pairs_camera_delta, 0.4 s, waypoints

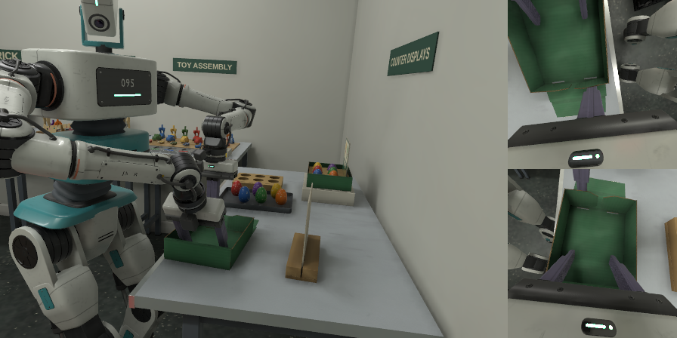R -119 192 884, 9 72 69, 97 11 -24, 85. L -122 134 1043, -6 97 24, -97 -11 20, 0. Base. Camera 1200, 5 -97 -24

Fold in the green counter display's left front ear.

R: position x=-5 y=+14 z=+2 rotation rx=-1.0 ry=-0.5 rz=+0.3 grip=+1 | L: position x=-23 y=+9 z=-50 rotation rx=-0.1 ry=+0.0 rz=-0.3
